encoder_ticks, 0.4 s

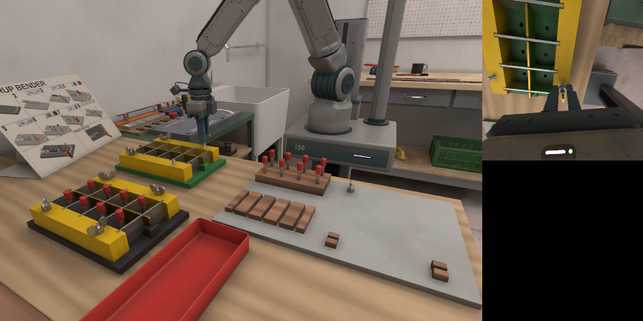R joints 25 27 -27 116 18 41 15, 360 -327 93, 0 0 -100, -98 -19 0, 16. Torso joints 504. Base. Camera 1043 167 371, -81 -43 -40, -46 89 -3
2334,2358,1738,3366,2258,2517,2218,16,504,0,0,2048

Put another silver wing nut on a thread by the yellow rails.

2340,2370,1745,3370,2267,2501,2211,0,504,0,0,2048
